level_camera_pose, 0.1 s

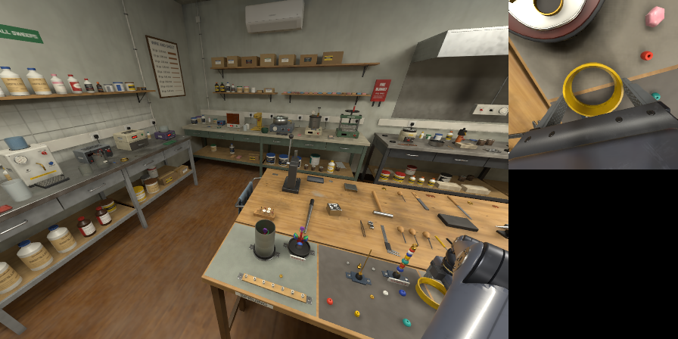R 664 678 347, 0 100 0, -32 0 -95, 102. Base. Camera 709, 0 46 89, 100 0 0
R666669337500600500468500405102 B500500500

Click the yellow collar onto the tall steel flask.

R666668337500600500468500405090
